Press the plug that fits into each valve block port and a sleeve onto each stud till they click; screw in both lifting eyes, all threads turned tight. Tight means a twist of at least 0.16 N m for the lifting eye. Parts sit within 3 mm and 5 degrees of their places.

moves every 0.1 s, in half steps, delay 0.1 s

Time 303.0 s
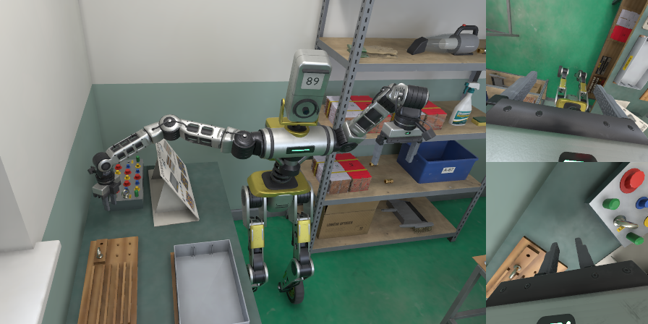C534 R379756534500600500543500590032e437681574 L624652488500600500402500479110e639626552

R494508476502588500500
R494506476500586500500
R494506476500578502500
R493508478500564500500
R494508476500544500500
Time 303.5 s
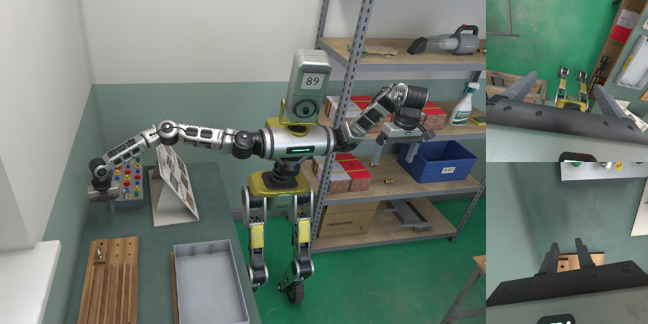C534 R377758528500600500594500534032e436682565 L624652488500600500402500479110e639626552

R494508476500524500500
R495506476500510500500
R496504481
hold
hold
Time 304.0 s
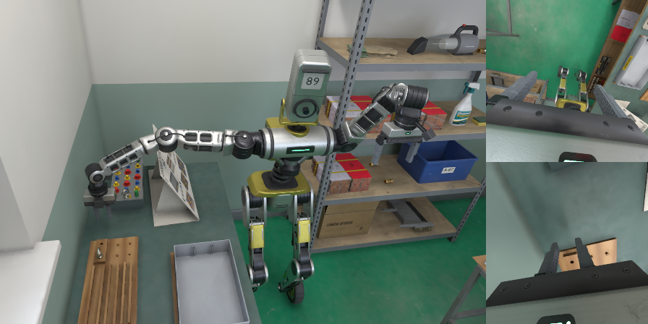C534 R376760522500600500598500518032e435685558 L624652488500600500402500479110e639626552

R498500500
hold
hold
B502500500
B512500500
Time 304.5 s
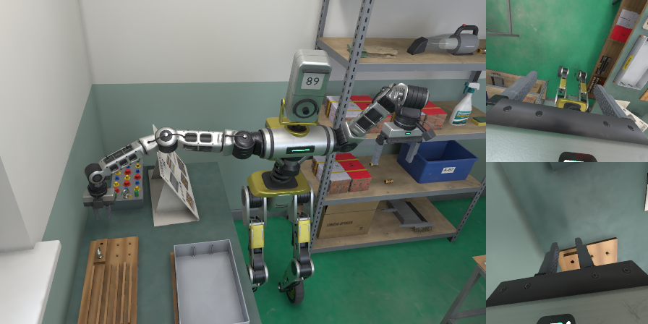C534 R375760522500600500598500518032e436686557 L624652488500600500402500479110e639626552

B527500500
B542500500
B551500500
B555500500
B553500499
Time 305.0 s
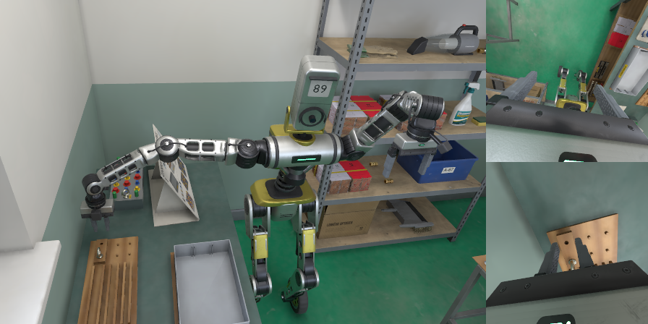C534 R379760506500600500598500518032e439686541 L627652472500600500402500479110e643626536

B546500499
B534500500
B519500500
hold
hold
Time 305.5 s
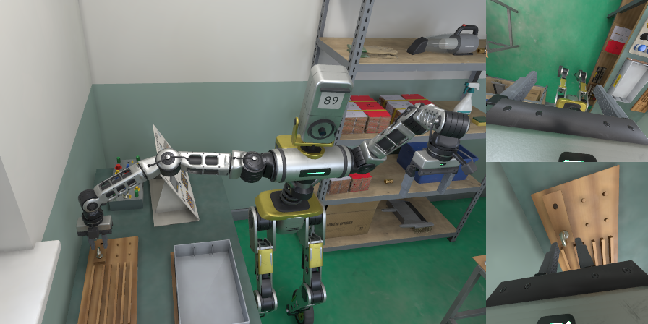C534 R384760484500600500598500518032e444686519 L632652449500600500402500479110e648626514

hold
hold
hold
hold
hold
R495504497500504500500
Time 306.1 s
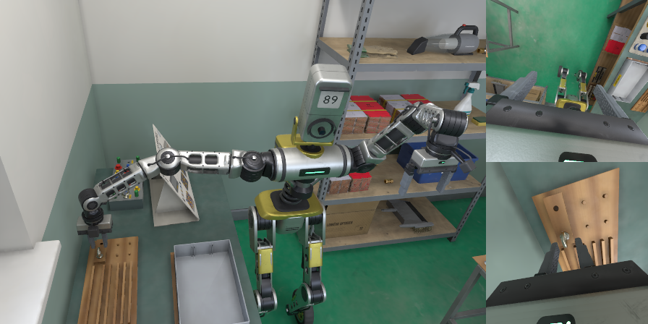C534 R383760485500600500598500518032e444686520 L632652450500600500402500479110e647626515

R489508493500508500500
R493514494500506500500
R499518498
R500528500
R500536500
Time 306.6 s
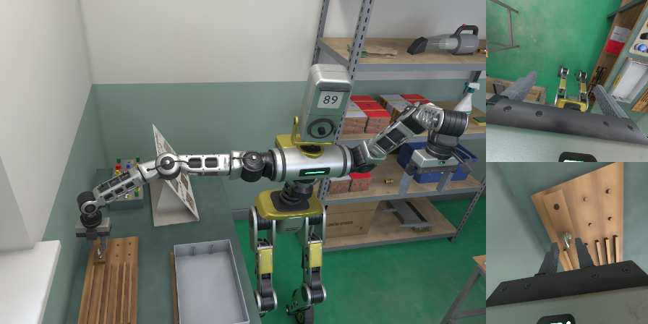C534 R382763484500600500599500514032e444688516 L632652450500600500402500479110e648626515

R500536500
R498528500
R498514500
hold
hold
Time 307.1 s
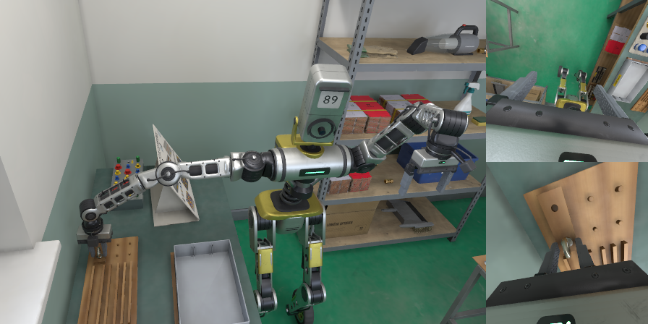C534 R382770484500600500599500514032e445691510 L632652450500600500402500479110e648626515

hold
hold
hold
R500500502
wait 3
R500500500500500500468
hold
hold
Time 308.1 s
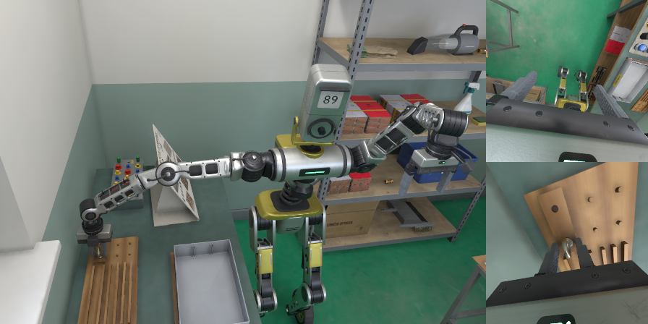C534 R382770484500600500599500514032e445691510 L632652450500600500402500479110e648626515

hold
hold
hold
R502490500
R502472500
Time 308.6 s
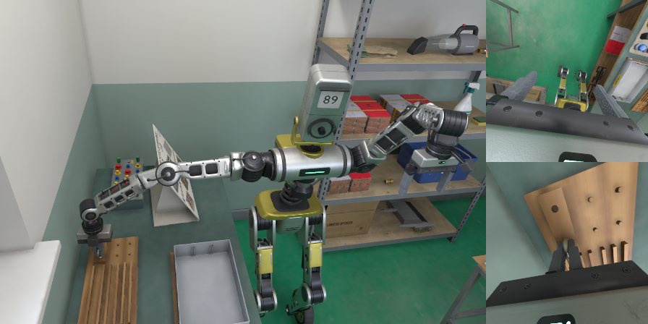C534 R382770484500600500599500514008e445691510 L632652450500600500402500479110e648626515

R502464511500484500500
R504468526500452500500
R507476539500426500500
R510480546500412500500
R511482548500406500500
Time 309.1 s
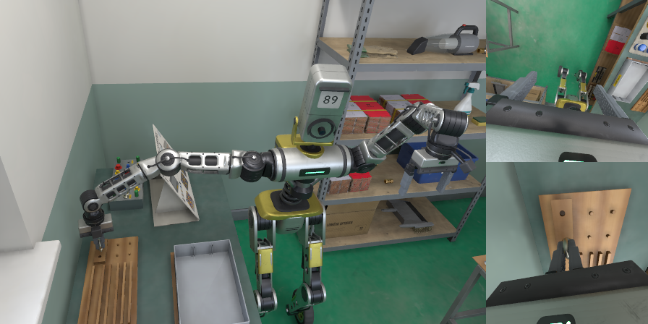C534 R383763488500600500593500537008e444686522 L632652450500600500402500479110e648626515

R511482548500406500500
R511484548500406498500
R510484546500404498500
R510482546500404500500
R509482547500404500500
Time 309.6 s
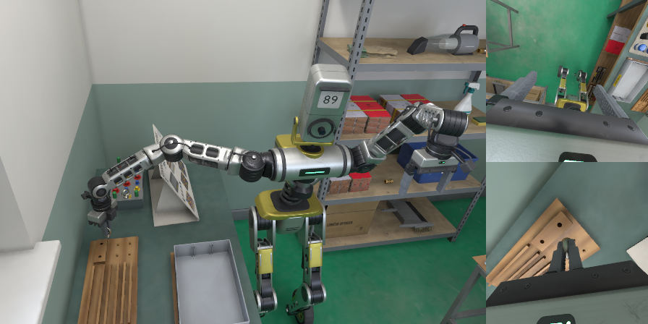C534 R386758502500600500521500598008e445681537 L632652450500600500402500479110e647626515

R509482547500404500500
R510484546500404500500
R511484548502404500500
R511482548502404500500
R509482547500404498500
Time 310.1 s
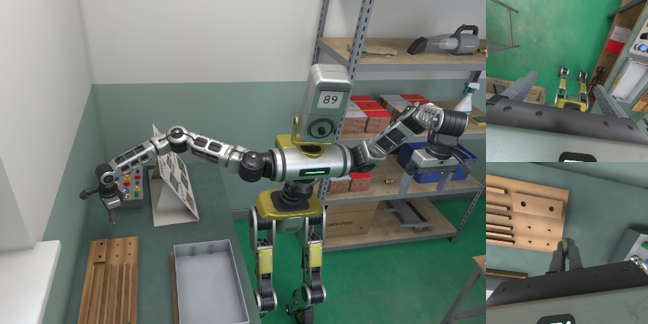C534 R388753515499600500435499576008e449679551 L632652450500600500402500479110e647626515

R509482547500404498500
R509484547500408500500
R509484547500418500500
R510482546500436500500
R510482546500458500500
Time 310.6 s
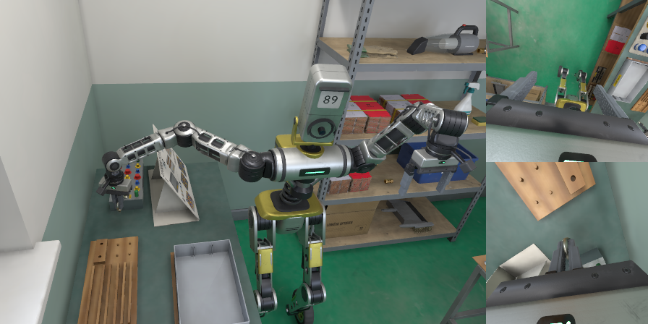C534 R391749528500600500400500500008e454679561 L632652450500600500402500479110e647626515

R509484541500478500500
R507488531
R504494517
R502498507
hold
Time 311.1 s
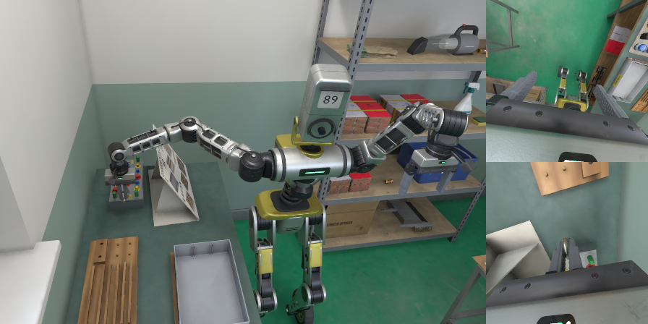C534 R393745537500600500402500480008e458678567 L632652450500600500402500479110e648626515

hold
B499500500
B494500500
B485500500
B475500500
R499500504 B465500499
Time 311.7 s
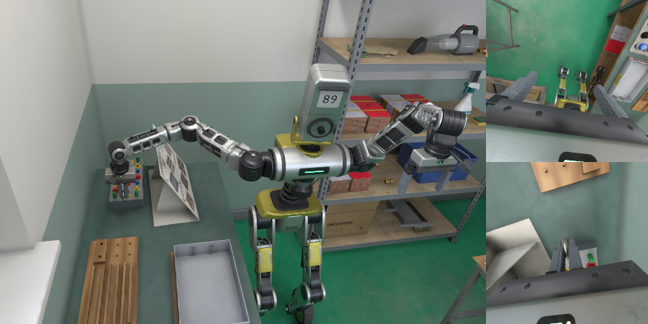C534 R392745540500600500402500480008e457678570 L631652453500600500402500479110e647626518

B457500499
B449500500
B443500500
B438500499
R500500502500498500500 B435500499
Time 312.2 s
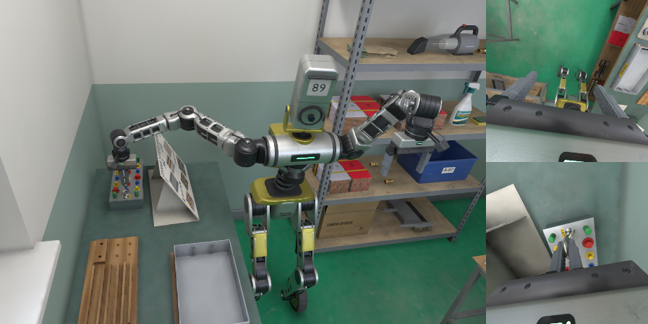C534 R387745565500600500402500480008e452678594 L626652477500600500402500479110e642626542

B433500499
B433500499
B435500499
B438500500
B443500500
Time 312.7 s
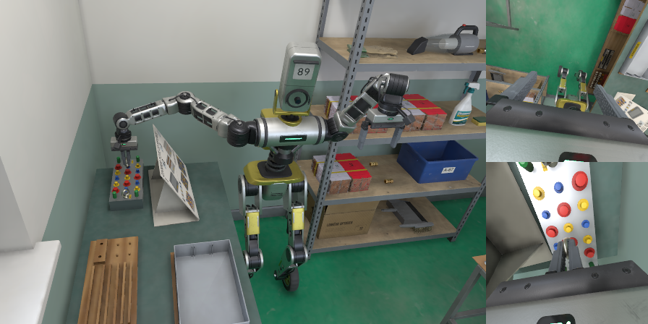C534 R379745602500600500402500480008e444678631 L618652513500600500402500479110e634626577

B449500500
B457500499
B466500499
B475500500
B484500500
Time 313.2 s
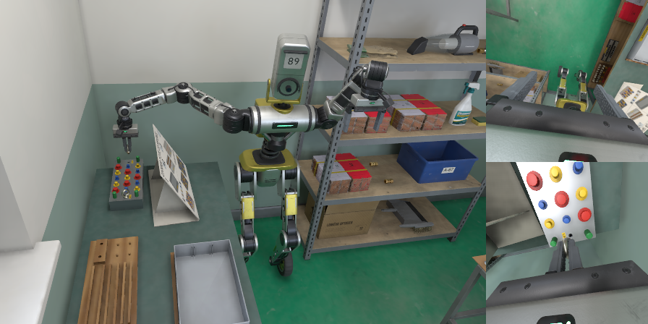C534 R374745628500600500402500480008e439678657 L612652539500600500402500480110e628626603

hold
hold
hold
hold
hold
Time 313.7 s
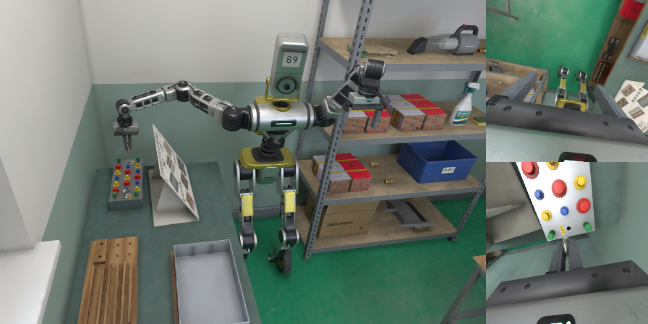C534 R373745631500600500402500480008e438678660 L612652542500600500402500480110e628626606

R499514498
R498528493
R496540491
R496544493
R496540493500498500500
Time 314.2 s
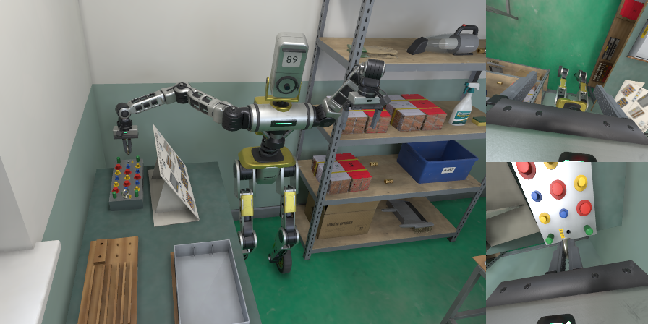C534 R373751630500600500402500480008e437681659 L611652542500600500402500480110e628626607

R498530493
R499518498
hold
hold
hold
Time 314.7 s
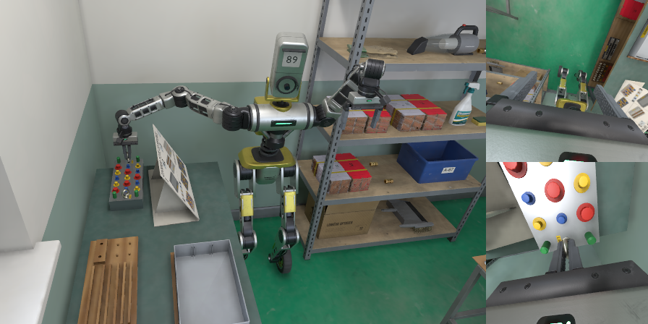C534 R372758629500600500402500479008e436684658 L611652542500600500402500480110e628626607

hold
hold
R500500498
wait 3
R500502500
R500506502
R500510502
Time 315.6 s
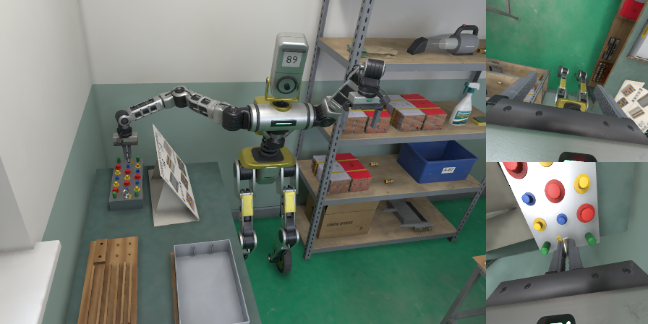C534 R372758629500600500402500479008e436685658 L611652542500600500402500480110e628626607

R500510502
R500510500
R500510500
R500512498
R500510500
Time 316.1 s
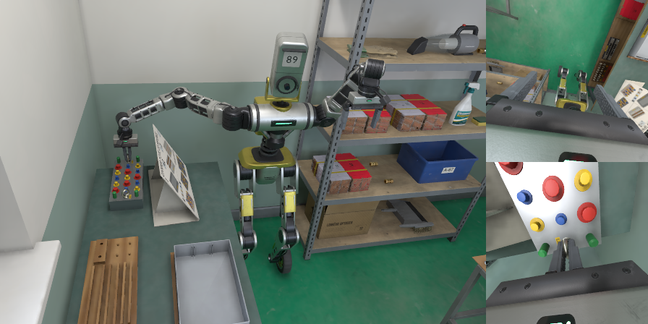C534 R372761630500600500402500479008e435686658 L611652542500600500402500480110e628626607

R500508498
hold
hold
R500508498500542500500
R500508498500586500500
R500508498500600500500
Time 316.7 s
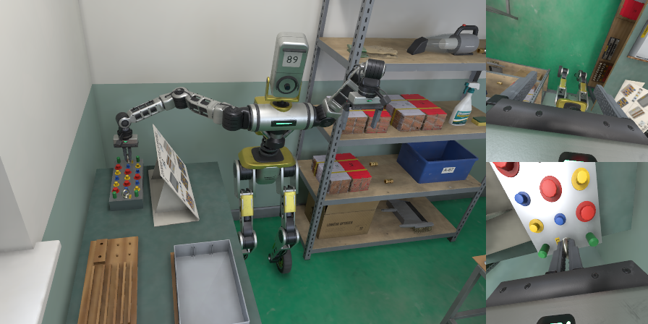C534 R372761630500600500400500491008e435686657 L612652542500600500402500480110e628626607

R500508498500602500500
R500508498500602500500
R500508498500602500500
R500508498500602500500e498486493
R500508498500602500500
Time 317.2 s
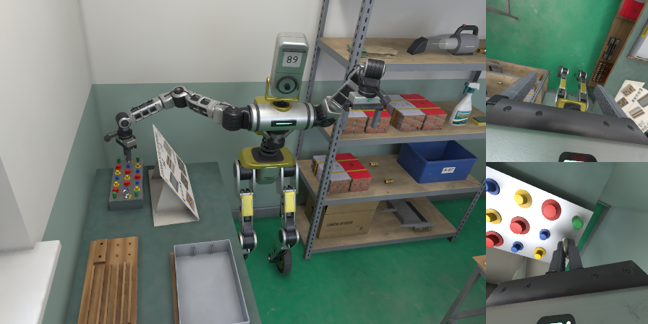C534 R372761630500600500435500576008e435684657 L612652542500600500402500480110e628626607

R500508498500602500500
R500508498500602500500
R501508496500602500500
R501508496500602500500
R501508496500602500500
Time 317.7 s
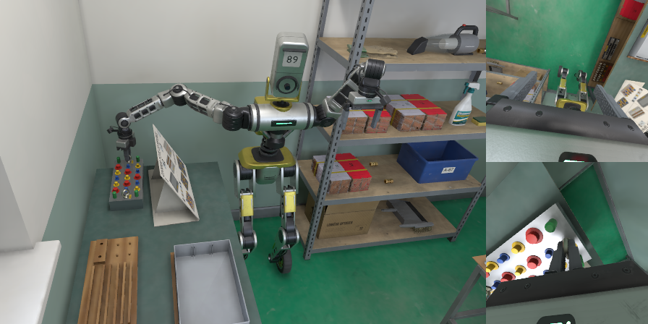C534 R372761630500600500524500597008e434681655 L612652542500600500402500480110e628625607

R501508496500602500500
R501508496500602500500e497486489
R501508496500602500500e495484486
R501508496500602500500e495484486
R501508496500602500500e496482485
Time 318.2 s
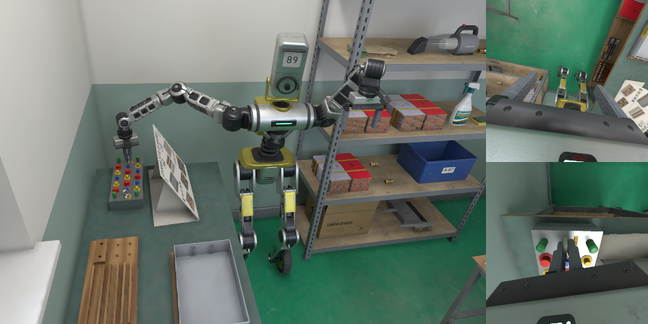C534 R372761630500600500593500536008e433677653 L612652542500600500402500480110e628626607

R501508496500602500500
R501508496500602500500
R499508496500602500500
R499508496500596500500
R499508496500560500500
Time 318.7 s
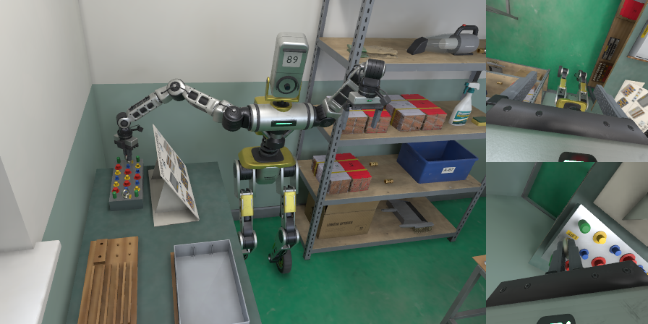C534 R372761630500600500583500445008e432672649 L612652542500600500402500480110e628626607

R499508496500522500500
hold
hold
R498502500
hold
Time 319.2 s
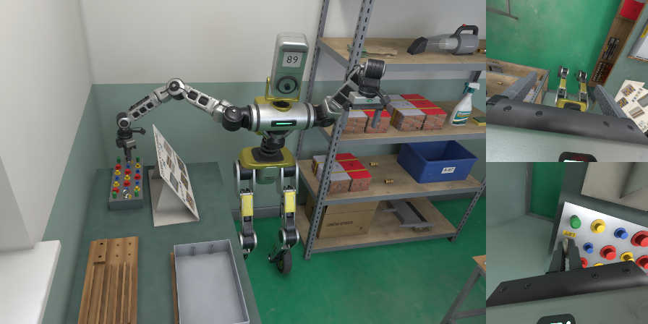C534 R372761630500600500566500425008e432671647 L612652542500600500402500480110e628626607

hold
hold
R500500500
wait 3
R500500500500500500536
hold
